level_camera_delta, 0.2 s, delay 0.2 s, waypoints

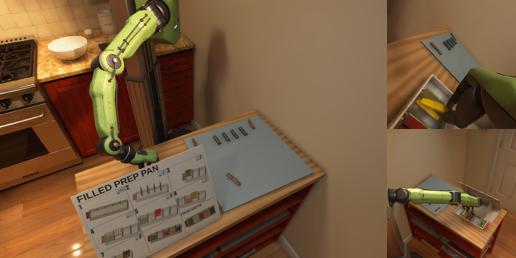R -174 745 526, 15 98 -16, 89 -6 46, 1, tips 15 34 125, 16 55 126, 6 44 68, -10 41 61. Base. Camera 830, -1 69 72, 100 1 0

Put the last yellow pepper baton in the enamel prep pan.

R500530501500500500499t501505499i501495498m500500499r500500499 B500500500
